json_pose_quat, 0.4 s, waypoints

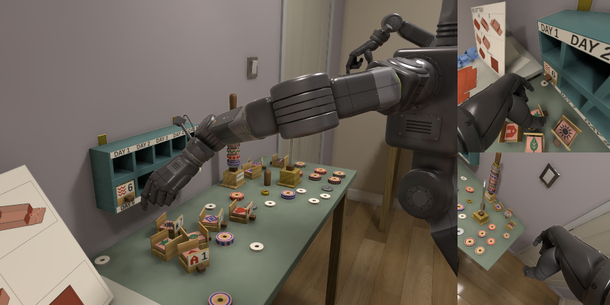R 421 -321 404, 0 0 -100, 87 50 0, 35, tips 15 13 124, 15 81 126, 6 43 74, -10 40 66, -22 39 59. L 385 637 142, 42 6 -91, 14 -99 0, 44, tips 15 -6 125, 15 -87 125, 6 -43 74, -10 -40 66, -22 -39 60. Base. Camera -317 993 499, 73 -61 -29, -64 -77 -1
{"right": {"position": [0.421, -0.321, 0.404], "rotation": [0.002, -0.501, -0.865, 0.002], "gripper": 0.035, "thumb": [0.015, 0.013, 0.124], "index": [0.015, 0.081, 0.126], "middle": [0.006, 0.043, 0.074], "ring": [-0.010, 0.040, 0.066], "little": [-0.022, 0.039, 0.059]}, "left": {"position": [0.385, 0.637, 0.142], "rotation": [0.015, -0.974, -0.070, -0.216], "gripper": 0.044, "thumb": [0.015, -0.006, 0.125], "index": [0.015, -0.087, 0.125], "middle": [0.006, -0.043, 0.074], "ring": [-0.010, -0.040, 0.066], "little": [-0.022, -0.039, 0.060]}, "base": [0.000, 0.000, 0.000]}

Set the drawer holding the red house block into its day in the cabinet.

{"right": {"position": [0.420, -0.321, 0.405], "rotation": [0.001, -0.501, -0.865, 0.002], "thumb": [0.014, 0.012, 0.124], "middle": [0.006, 0.044, 0.073], "ring": [-0.010, 0.040, 0.065], "little": [-0.021, 0.039, 0.059]}, "left": {"position": [0.249, 0.613, 0.047], "rotation": [-0.014, -0.968, 0.065, -0.243], "thumb": [0.015, -0.005, 0.125], "index": [0.015, -0.088, 0.125], "ring": [-0.010, -0.040, 0.065], "little": [-0.021, -0.039, 0.059]}}
